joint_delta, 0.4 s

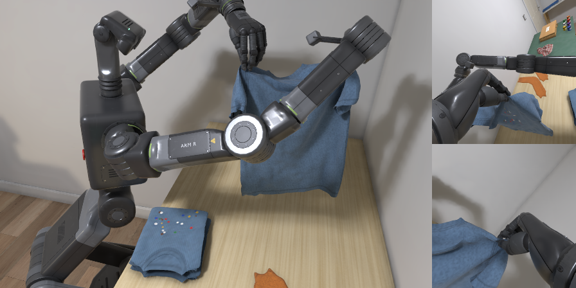R joints 115 37 -55 42 111 -79 -37, 627 -268 507, 33 42 -85, 53 66 53, 0, tips 14 39 124, 22 51 126, 2 48 125, -12 47 122, -28 49 110. L joints 129 1 -69 67 121 -66 -4, 364 -203 513, 3 -30 -95, -9 95 -30, 0, tips 12 -42 125, 22 -50 125, 7 -54 127, -13 -47 121, -28 -48 109. Torso joints 243. Base. Camera 23 -952 791, 28 80 -54, 94 -33 -1

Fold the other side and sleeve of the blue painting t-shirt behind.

Rt506538480i496476488m503490494l500500500 L500500500501500500501500t509458478i496523489m498514492r500500500l500499500 B500500500
